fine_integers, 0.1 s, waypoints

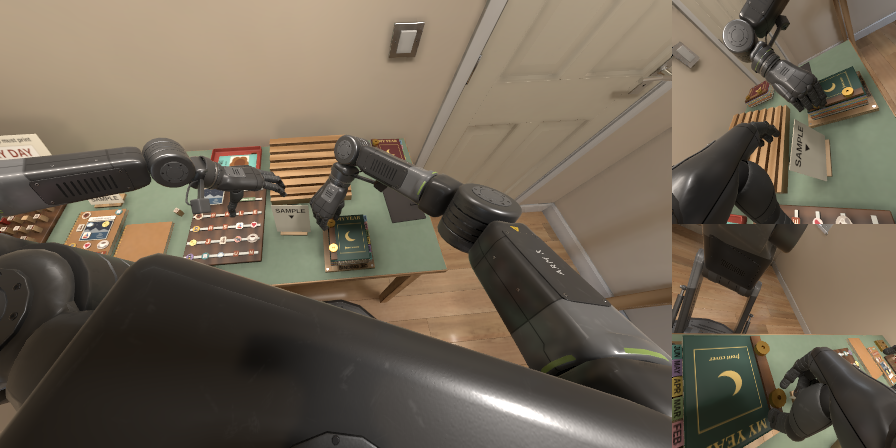R 355 130 78, 0 0 -100, -92 40 0, 17, tips 15 24 124, 15 69 125, 6 43 74, -10 41 66, -21 39 60. L 309 315 164, 0 -1 -100, -72 69 -1, 96, tips 15 23 116, 22 -117 117, 4 -117 119, -13 -118 115, -28 -113 96. Base. Head 17 62. Camera 53 24 669, 45 13 -88, 29 -96 0
35494,13043,7848,-17190,26260,4,1713,1534,2411,12418,1514,6898,12531,618,4350,7397,-986,4067,6555,-2140,3902,5964,30851,31506,16371,12333,-28857,130,9600,1517,2324,11650,2152,-11679,11730,443,-11722,11879,-1271,-11759,11469,-2797,-11314,9586,0,0,0,2953,10805

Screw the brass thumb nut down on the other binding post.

35603,12936,7778,-17345,26140,-99,1400,1523,2493,12419,1511,6753,12517,598,4384,7412,-996,4159,6399,-2102,3910,5809,30763,31419,16426,12334,-28869,134,9600,1510,2334,11644,2146,-11684,11725,444,-11779,11804,-1260,-11681,11557,-2820,-11428,9478,18,55,-9,2949,10801
